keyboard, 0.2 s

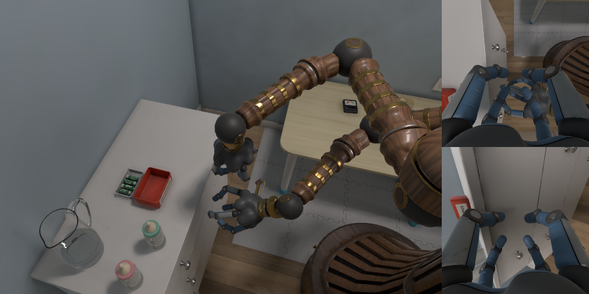R -28 1074 519, -79 57 23, 19 58 -79, 64, tips 0 -44 180, 40 0 179, 0 40 179, -42 -2 179. L 30 911 607, 7 97 24, 87 -17 46, 46, tips 0 33 179, 33 0 179, 0 -33 179, -32 0 179. Camera 1209, -2 80 60, 100 2 0

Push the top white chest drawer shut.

R> d28 r6 s9 x3 thumb 0 1 -1
